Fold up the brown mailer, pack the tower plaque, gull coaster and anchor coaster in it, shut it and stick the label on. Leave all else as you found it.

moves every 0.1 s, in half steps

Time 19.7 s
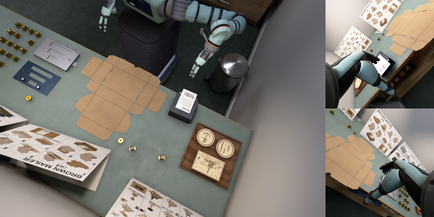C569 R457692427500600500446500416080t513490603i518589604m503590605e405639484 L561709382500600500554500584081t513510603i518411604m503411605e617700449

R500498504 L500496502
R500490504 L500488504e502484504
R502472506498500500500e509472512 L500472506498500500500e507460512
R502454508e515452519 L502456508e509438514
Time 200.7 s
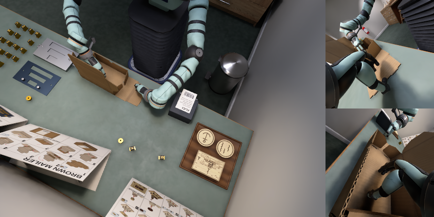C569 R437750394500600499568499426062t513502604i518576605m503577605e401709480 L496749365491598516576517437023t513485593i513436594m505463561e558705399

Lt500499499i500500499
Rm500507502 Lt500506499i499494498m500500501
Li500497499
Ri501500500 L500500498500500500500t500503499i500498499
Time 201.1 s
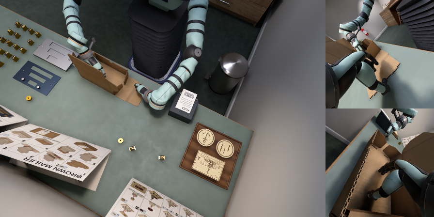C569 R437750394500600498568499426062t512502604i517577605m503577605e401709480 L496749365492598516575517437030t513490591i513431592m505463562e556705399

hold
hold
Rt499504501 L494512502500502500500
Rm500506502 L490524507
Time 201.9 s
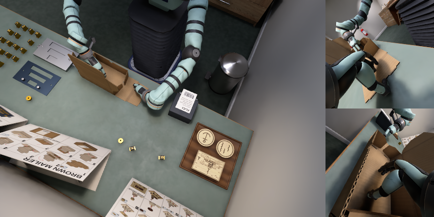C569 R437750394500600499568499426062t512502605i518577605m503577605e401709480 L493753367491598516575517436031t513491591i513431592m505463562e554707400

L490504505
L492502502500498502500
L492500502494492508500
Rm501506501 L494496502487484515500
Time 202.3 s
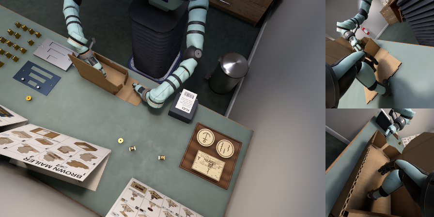C569 R437750394500600499568499426062t512502605i518577605m503577605e401709480 L492753367487598512577517439033t514493591i513431592m505463562e557708400

L496494502487484517500t498498500
L496494500491486513500
Rt499505500 L494496500493486510500
L494498500493486510500t498497499
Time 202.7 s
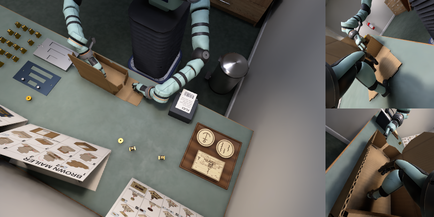C569 R437750394500600499568499426062t513501604i518577605m504577605e401709480 L492752366477597502582520446033t513493592i513431592m505463562e568713402

L494498500491486511500
L494498500490484509500t498496499
Rt499506501 L494498500492484508500
Rm500506502 L492498500492484508500t498496499
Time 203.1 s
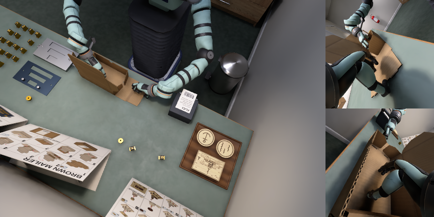C569 R437750394500600499568499426062t513502604i518577605m504577605e401709480 L492751366472596492587522455033t512492592i513431592m505463562e574716405

L492498500492484506500
L492500500492484506500t499496498
L492500498492484506500
L492498498492484506500
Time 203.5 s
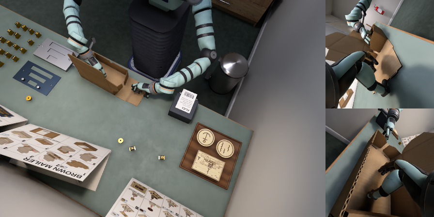C569 R437750394500600499568499426062t512501605i518577605m503576605e401709480 L491751365469593482591523465032t512492591i513431592m505463562e579719408

Rt500507500 L490498501494482506500
L490498501496482506500t499496498e516504507
L490496501494482504500
L490496501494484504500t500495498
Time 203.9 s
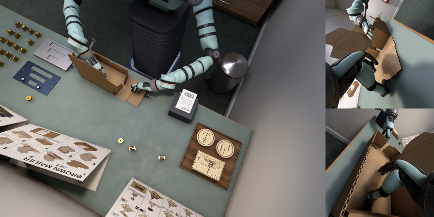C569 R437750394500600498568499426063t512501604i518577605m503576605e401709480 L491751364469591473594525476032t511492591i513431592m505463562e584720410

L488488503498492508500
Rm501507502 L488478505503500510500t501495498
L482466507511504515500
Rt500508501 L476458509519506523500
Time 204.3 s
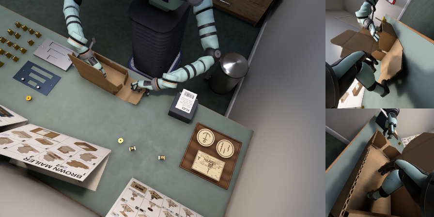C569 R437750394500600498568498426063t512501604i518577605m503576605e401709480 L490745365461589477591534478032t510491591i513431592m505463562e585720410

L475466511521508521500t503495498
Rm501507501 L475478511521508515500t504496498
R498530502m501507501 L475484511521508511500
Rt502509500 L474486509521508511500t505499499
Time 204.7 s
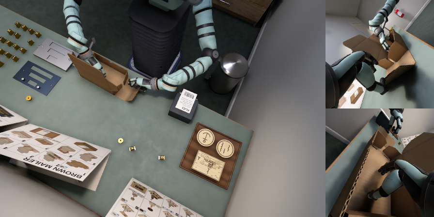C569 R437750394500600498568499426063t512501604i518577605m504577605e401709480 L486738367451587493586547479026t510486589i513431592m505463562e582720409

L475492511520508505500t505501500
L473494511518508499500t505503501
L473494511518510497500t505505501
R500528502m500505502 L473496513516510497500t505505501
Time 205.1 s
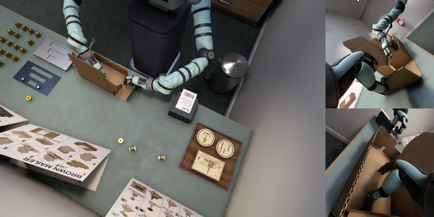C569 R437750394500600498568499426063t512502604i518577605m504578605e401709480 L481736370451587508584549479028t513488590i513431592m505463562e575718406

L465500518510506499500t504505501
Rt502509501m500504502 L459506522t504505501
L459514522502500500500
L465518520t502505500
